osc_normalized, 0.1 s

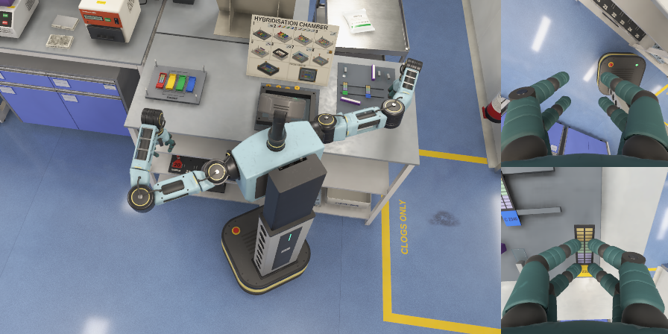R 194 -752 77, 0 0 -100, -58 -82 0, 7, tips 19 -11 131, 19 12 131, -19 12 131, -19 -12 131. L 338 368 162, 0 0 -100, 0 -100 0, 38, tips 19 27 131, 19 -27 131, -19 -27 131, -19 27 131. Base. Camera -622 461 1660, 43 -23 -88, -43 -90 3

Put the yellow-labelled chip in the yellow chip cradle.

[0.072, 0.112, 0.045, 0.000, 0.000, 0.000, 1.00, 0.000, 0.000, 0.000, 0.000, 0.000, 0.000, 0.000, 0.000, 0.000, 0.000, 0.000, 0.000, 0.000, 0.000, 0.000, 0.000, 0.000, 0.000, 0.34, 0.000, 0.000, 0.000, 0.000, 0.000, 0.000, 0.000, 0.000, 0.000, 0.000, 0.000, 0.000, 0.000, 0.000, 0.000]
